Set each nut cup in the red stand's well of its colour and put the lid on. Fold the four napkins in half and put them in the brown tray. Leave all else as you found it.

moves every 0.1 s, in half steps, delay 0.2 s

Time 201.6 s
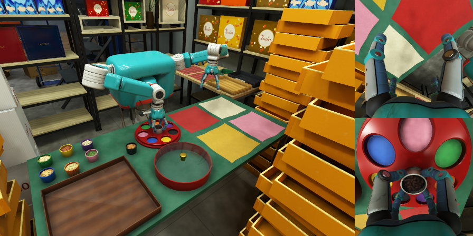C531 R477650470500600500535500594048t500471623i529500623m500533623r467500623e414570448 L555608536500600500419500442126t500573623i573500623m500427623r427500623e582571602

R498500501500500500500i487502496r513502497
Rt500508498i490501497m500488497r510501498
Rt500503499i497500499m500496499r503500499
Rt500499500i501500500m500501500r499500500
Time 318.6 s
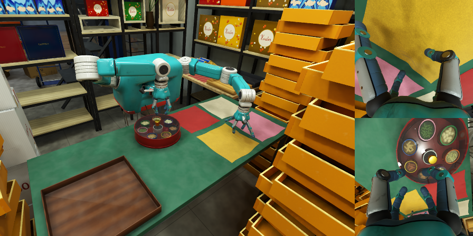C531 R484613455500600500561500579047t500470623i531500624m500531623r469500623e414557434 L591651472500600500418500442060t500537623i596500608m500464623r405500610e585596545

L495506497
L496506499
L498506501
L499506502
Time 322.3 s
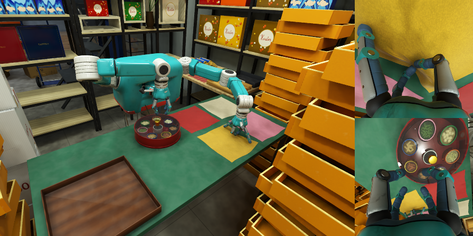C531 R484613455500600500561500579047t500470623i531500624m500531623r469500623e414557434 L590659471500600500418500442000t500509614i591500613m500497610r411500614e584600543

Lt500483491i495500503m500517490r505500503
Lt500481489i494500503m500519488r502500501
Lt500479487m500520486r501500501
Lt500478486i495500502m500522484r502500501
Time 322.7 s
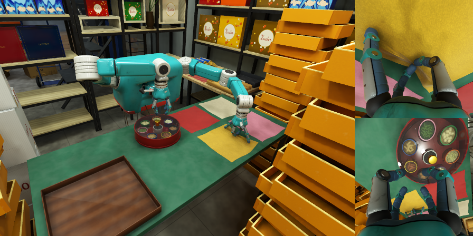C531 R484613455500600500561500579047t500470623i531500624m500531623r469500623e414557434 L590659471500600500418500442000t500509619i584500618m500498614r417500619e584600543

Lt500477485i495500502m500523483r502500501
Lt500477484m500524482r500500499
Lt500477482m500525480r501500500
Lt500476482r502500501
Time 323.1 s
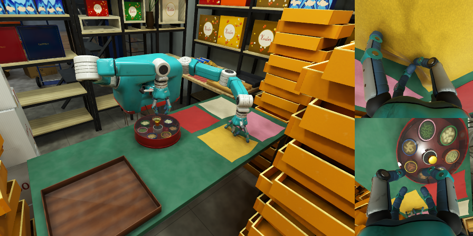C531 R483613455501600500561500579047t500470623i531500624m500531623r469500623e414557434 L590658471500600499418500442000t500508622i578500621m500497617r419500620e584599543

Lr505500502
Lr504500502
Lm500525478r503500501
hold
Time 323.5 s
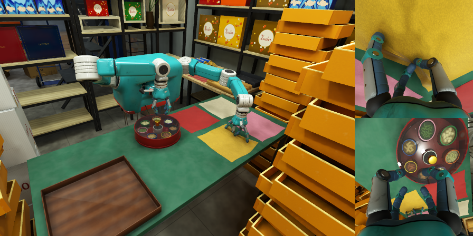C531 R483613455501600500561500579047t500470623i531500624m500531623r469500623e414557434 L590658470500600499418500443000t500508622i576500621m500497618r423500621e584599543

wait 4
L501502504
L501498504
L499490502
L498482501
L496476499
L495476497
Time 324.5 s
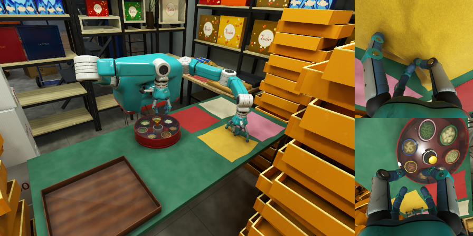C531 R484613455500600500561500579047t500470623i531500624m500531623r469500623e414557434 L590657471500600500418500442000t500508622i576500621m500497618r424500622e584599543

L493476498
L493476498
L493474496
L493476496
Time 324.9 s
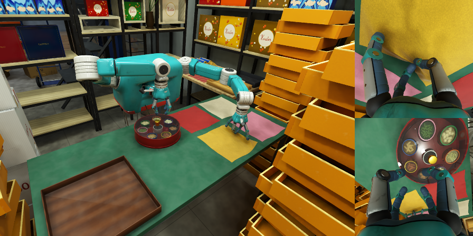C531 R484613455500600500561500579047t500470623i531500624m500531623r469500623e414557434 L589653470500600500418500442000t500508622i576500621m500497618r424500622e584597543

L491478497
L490476495
L490476495
L490478495
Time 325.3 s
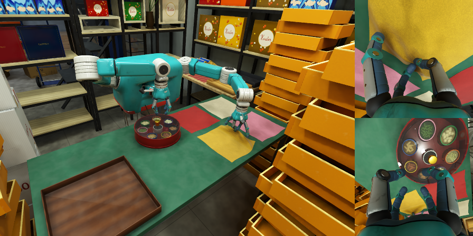C531 R484613455500600500561500579047t500470623i531500624m500531623r469500623e414557434 L587648469500600500418500442000t500508622i576500621m500497618r424500622e584594542

L491482497
L493484498
L495486497
hold
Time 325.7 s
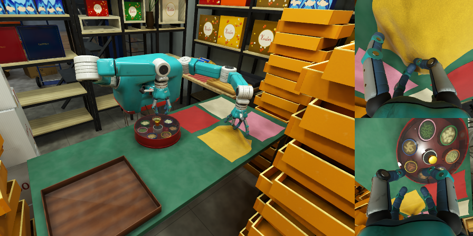C531 R484613455500600500561500579047t500470623i531500624m500531623r469500623e414557434 L586644468500600500418500442000t500508622i576500621m500497618r424500622e583592541

L498494501
hold
hold
hold
L496494499
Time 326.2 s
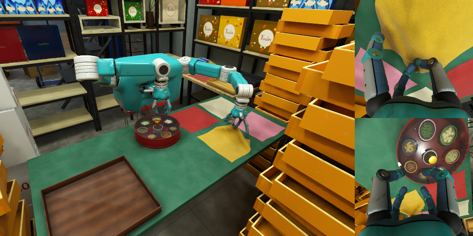C531 R484613455500600500561500579047t500470623i531500624m500531623r469500623e414557434 L585642467500600500418500442000t500508622i576500621m500497618r424500622e582592540

L493488496
L488480493
L484474490
L480472489
L475474487
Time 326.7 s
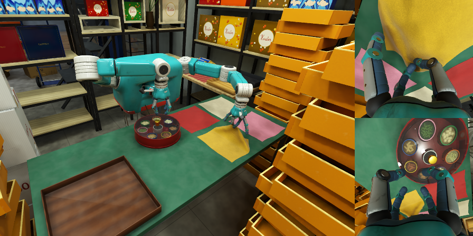C531 R484613455500600500561500579047t500470623i531500624m500531623r469500623e414557434 L584641466500600500418500443000t500508622i576500621m500497618r424500622e582591539

L472480483
L471484481
L472488483
L470492484
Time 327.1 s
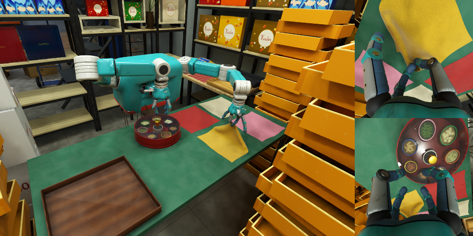C531 R484613455500600500561500579047t500470623i531500624m500531623r469500623e414557434 L579636463500600500418500443000t500508622i576500621m500497618r424500622e579588536

L470496482
L469498480
L475498485
L479498487
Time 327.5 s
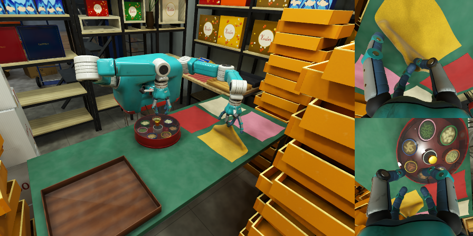C531 R484613455500600500561500579047t500470623i531500624m500531623r469500623e414557434 L572635459500600500418500443000t500508622i576500621m500497618r424500622e575588531

L485498492
L490498495
L496496499
hold
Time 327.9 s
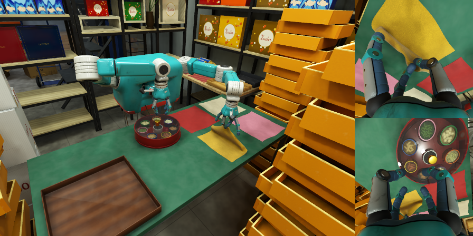C531 R484613455500600500561500579047t500470623i531500624m500531623r469500623e414557434 L568635456500600500418500442000t500508622i576500621m500497618r424500622e572588528

hold
hold
hold
L504498505
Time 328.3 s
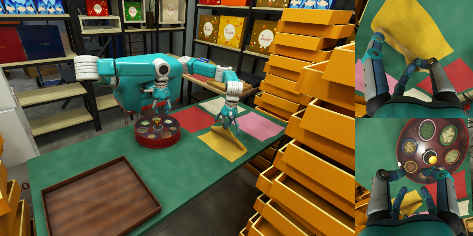C531 R484613455500600500561500579047t500470623i531500624m500531623r469500623e414557434 L568635455500600500418500442000t500508622i576500621m500497618r424500622e572588528

L509500510
L517502514
L524502516
L527502519
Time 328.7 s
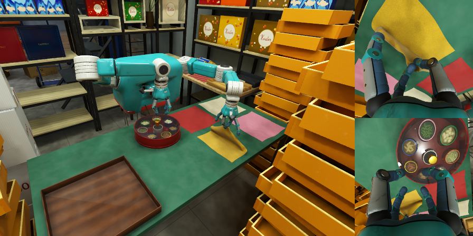C531 R484613455500600500561500579047t500470623i531500624m500531623r469500623e414557434 L569635456500600500418500442000t500508622i576500621m500497618r424500622e573588529

L527504521
L527504521
L527506521
L527508521
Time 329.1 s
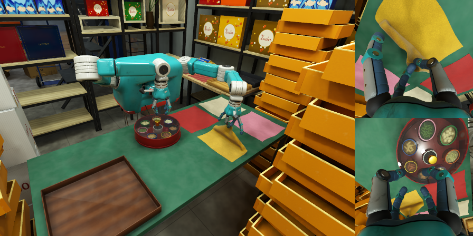C531 R484613455500600500561500579047t500470623i531500624m500531623r469500623e414557434 L574636460500600500418500442000t500508622i576500621m500497618r424500622e576588533

L527510521
L525512520
L524514518
L524518518
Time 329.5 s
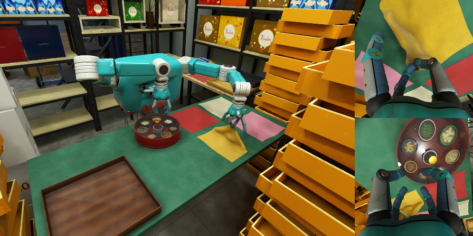C531 R484613455500600500561500579047t500470623i531500624m500531623r469500623e414557434 L580639464500600500418500442000t500508622i576500621m500497618r424500622e580590537

L522518518
L520520517
L520522517
L519522515
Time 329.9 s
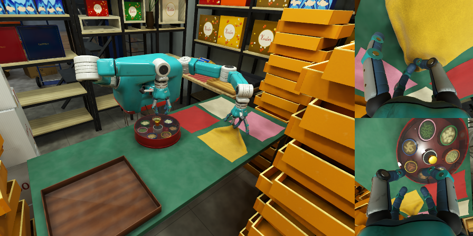C531 R484613455500600500561500579047t500470623i531500624m500531623r469500623e414557434 L586643468500600500418500442000t500508622i576500621m500497618r424500622e583592541

L517524514
L514526512
L512526511
L509524508
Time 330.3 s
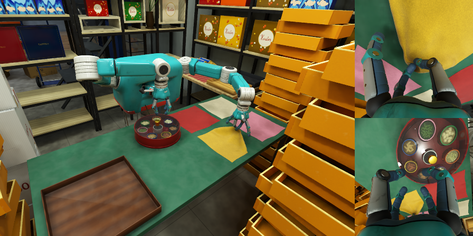C531 R484613455500600500561500579047t500470623i531500624m500531623r469500623e414557434 L590648471500600500418500442000t500508622i576500621m500497618r424500622e584594544

L506520507
L504514505
L503508503
hold
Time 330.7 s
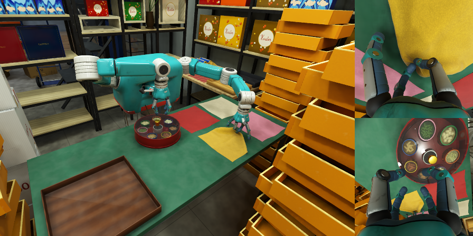C531 R484613455500600500561500579047t500470623i531500624m500531623r469500623e414557434 L592654472500600500418500442000t500508622i576500621m500497618r424500622e585597545

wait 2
L501496502t500480484i502500500m500522482r498500499
L501496504t500496494i510500495m500504496r491500495
L504496505t500516500i512500493m500480504r485500491
L504498505t500523502i513500491m500471506r487500492
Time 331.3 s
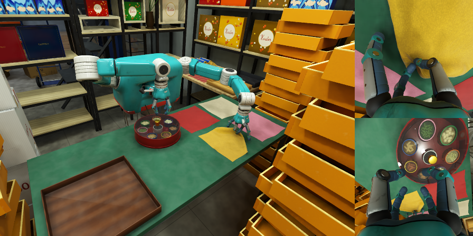C531 R484613455500600500561500579047t500470623i531500624m500531623r469500623e414557434 L593656473500600500418500442000t500508622i576500621m500497618r424500621e585598545

L504498505t500522503i512500491m500471506r490500493
L503496503t500511501i509500493m500484502r494500495
L503496503r495500497
L504496505
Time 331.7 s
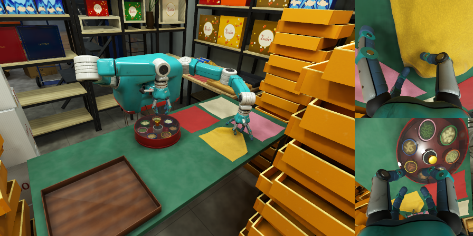C531 R484613455500600500561500579047t500470623i531500624m500531623r469500623e414557434 L594656473500600500418500442041t500529623i591500613m500474623r410500613e586598546

L504498505r498500498
L504498505r499500499
L503496503
L503496503
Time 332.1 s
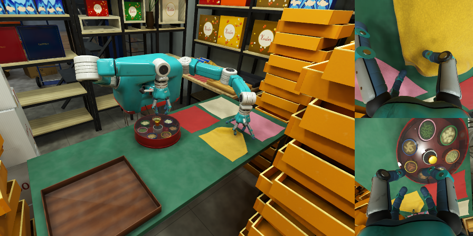C531 R484613455500600500561500579047t500470623i531500624m500531623r469500623e414557434 L595656474500600500418500442051t500532623i596500609m500468623r405500609e586598547

L504496505
L504496505
L503496503
L503498503
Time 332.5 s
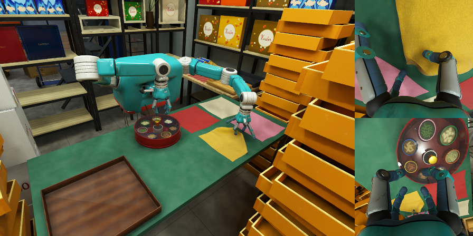C531 R484613455500600500561500579047t500470623i531500624m500531623r469500623e414557434 L596656475500600500418500442051t500532623i596500609m500468623r404500608e586598547

hold
hold
hold
L498488501
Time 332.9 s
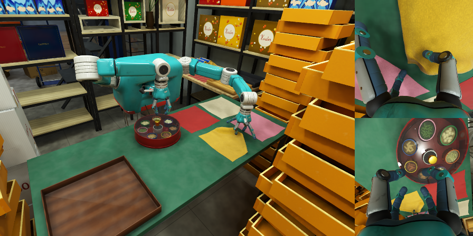C531 R484613455500600500561500579047t500470623i531500624m500531623r469500623e414557434 L596656475500600500418500442051t500532623i596500609m500468623r404500608e587598547

L499480502
L497470503
L495462506
L493458511
L489458514
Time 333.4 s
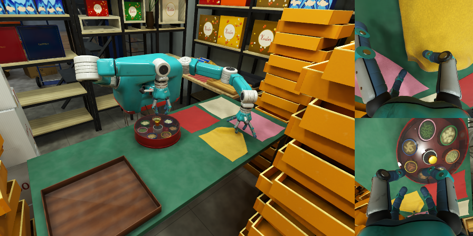C531 R484613455500600500561500579047t500470623i531500624m500531623r469500623e414557434 L596653475500600500418500443051t500532623i596500609m500468623r404500608e587596548

L489458518
L487462519
L487468519
L488474516
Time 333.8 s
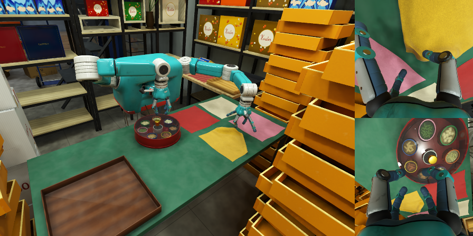C531 R484613455500600500561500579047t500470623i531500624m500531623r469500623e414557434 L594644478500600500418500442051t500532623i596500609m500468623r404500608e588592551

L493480511
L496486507
L497492505
hold
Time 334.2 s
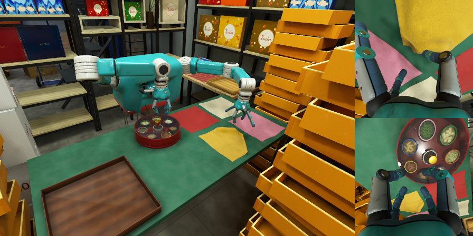C531 R484613455500600500561500579047t500470623i531500624m500531623r469500623e414557434 L592639481500600500418500442051t500532623i596500609m500468623r404500608e590589554

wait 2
Rt500494502i509500502m500506502r491500502
Rt500480504i531500502m500520503r469500502 L498496501
Rt500469503i546500496m500533502r454500497
Rt500467498i548500488m500535498r452500488
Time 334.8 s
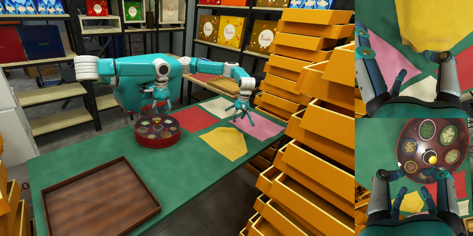C531 R484613455500600500561500579050t500468623i533500624m500532624r468500624e414557434 L592638481500600500418500442051t500532623i596500609m500468623r404500608e590589554

Ri532500487r463500484
Rt500488497
Ri507500495r489500491
Ri506500495
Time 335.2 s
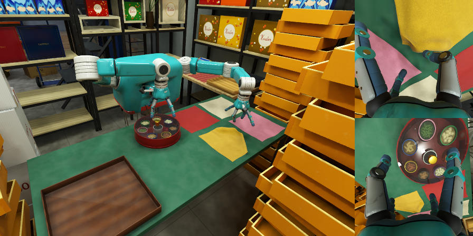C531 R484613455500600500561500579122t500432624i586500617m500568625r415500617e414557434 L592638481500600500418500442051t500532623i596500609m500468623r404500608e590589554

Rt500505500i509500493m500497500 Lt500505500m500495500
R503498503500494500500t500512500m500489500 L497498505500494500500
R506500507500486500500t500512500m500489500 L496498507500486500500
R511502509500478500500t500510499m500490499 L495496510500478500500t500501500
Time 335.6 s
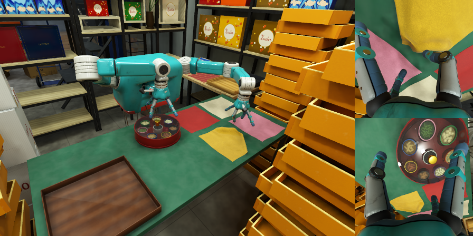C531 R484613455500600500561500579126t500429624i591500613m500571624r407500611e414557434 L592638481500600500418500442053t500533623i596500609m500467623r404500608e590589554

R516504512500472500500t500507499m500490499 L491496511500472500500
R519504513500468500500t500505500m500490500 L489498514500468500500
R519504515500466500500t500505500m500489500 L488498514500466500500
R519504515500464500500t500506500m500488500 L488496514500466500500
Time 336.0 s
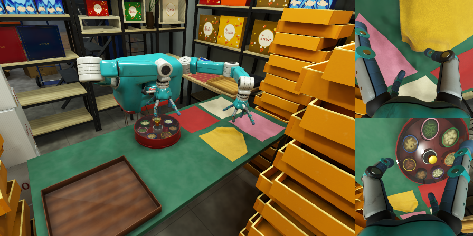C531 R486614457500600500549500587100t500443623i595500610m500557623r407500612e417558434 L591638483500600500428500431060t500537623i596500609m500463623r404500608e590589556

R519506515500464500500t500507500m500489500 L488496514500464500500
R519506515500466500500t500508500m500490500 L490498516500464500500
R519504515500466500500t500508500m500495500 L490498516500466500500
R519504515499464498500t500507500m500496500 L489496514500466500500
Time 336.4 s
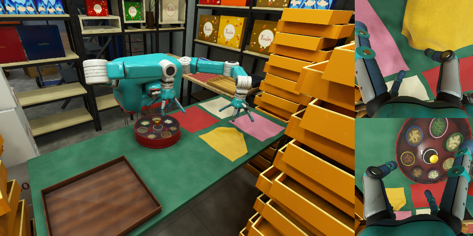C531 R491616460500600501524499597080t500450623i595500610m500544623r407500612e423560434 L588638486500600500448500414060t500537623i596500609m500463623r404500608e591589559

R519504515499464498500 L489496514500464500500
R519506515500464500500t500505500 L488498514500466500500
R521506515500466500500t500502500m500496499 L488498516500466500500
R521504513500466500500t500509498i499500500m500485496r498500498 L490496516500464500500
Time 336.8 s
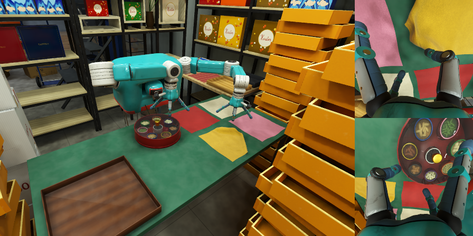C531 R495618463500600500498500600065t500459623i595500610m500538623r407500612e428562435 L586638488500600500472500404060t500537623i596500609m500463623r404500608e592589561

R519504513500464500500t500503499i501500499m500496499r497500497 L489496514500464500500e503492510
R519504515500464500500t500501500i503500497m500504501e523504508 L489496514500466500500e503490510
R519504515500466500500t500498501i502500498r497500497 L489496514500466500500
R519502515498466499500i503500497 L488496514499464498500
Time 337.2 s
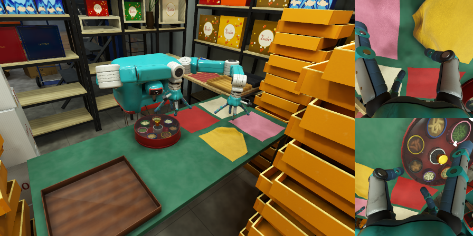C531 R500619465500600501471499596049t500466622i593500611m500529621r408500612e434565436 L584638491500600500499500400060t500537623i596500609m500463623r404500608e593588564

R519508515499466498500i502500498 L488500516500464500500
R521506515500464500500i502500498 L489498514500466500500
R519506515500464500500 L489496514500466500500
R519504515500464500500 L488496516500466500500
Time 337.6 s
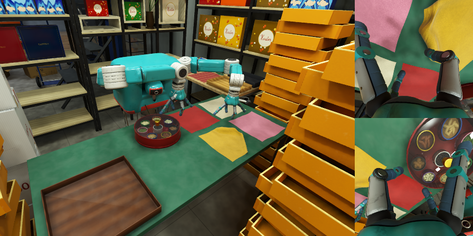C531 R504621468500600500448500585059t500464623i593500611m500536623r409500613e439566438 L582638494500600500525500403060t500537623i596500609m500463623r404500608e594587566

R519506513500466500500i502500498 L488498514500464500500
R521508515500468500500 L489498514500464500500
R524510518500470500500i502500498 L490498516500466500500
R535518525499480498500i502500498 L488500516500468500500
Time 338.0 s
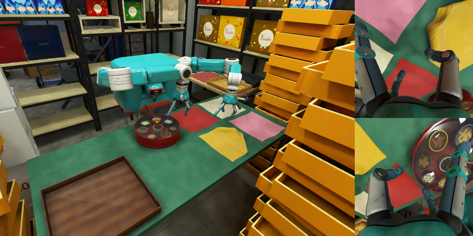C531 R509623471500600500427500568059t500464623i592500612m500536623r409500613e444569440 L580638497500600500549500413060t500537623i596500609m500463623r404500608e594586569

R543526533 L483502520500470500500
R548532536 L472508533500480500500
R548532536i504500497 L463514544
R548534536 L457520553
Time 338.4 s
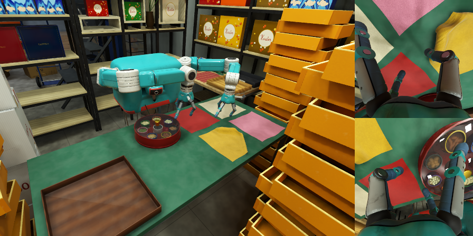C531 R516627476500600500418500557059t500464623i590500614m500536623r409500613e451572444 L577639500500600500569500427060t500537623i596500609m500463623r404500608e595586571

R545538532 L459522550
R535548525i503500497 L469526536
R522554518i503500497 L482530522
R511554509i503500497 L490526509
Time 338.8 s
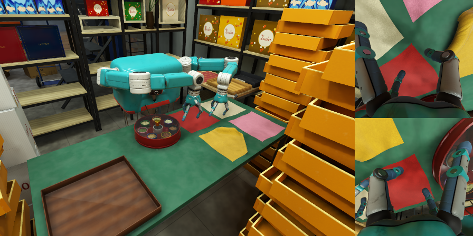C531 R526635483500600500418500557059t500464623i593500611m500536623r409500613e462577452 L569643510500600500571500430060t500537623i596500609m500463623r404500608e595587578

R503544503 L497516503
R498530501 L498506501
R498516501
R499508502
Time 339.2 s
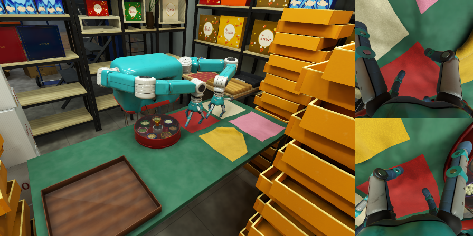C531 R530647486500600500418500557059t500464623i593500611m500536623r409500613e465583455 L566649513500600500571500430060t500537623i596500609m500463623r404500608e596589580

hold
hold
hold
R498500501 L499502502
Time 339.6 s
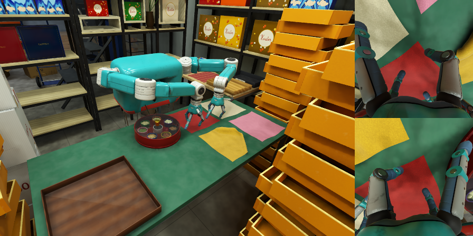C531 R530650486500600500418500557059t500464623i593500611m500536623r409500613e465585455 L566649513500600500571500430060t500537623i596500609m500463623r404500608e596590580

R498506501 L497506505
R499512502 L495512506
R497516503 L493514506
R497518503 L495516506
R499518502 L497516505
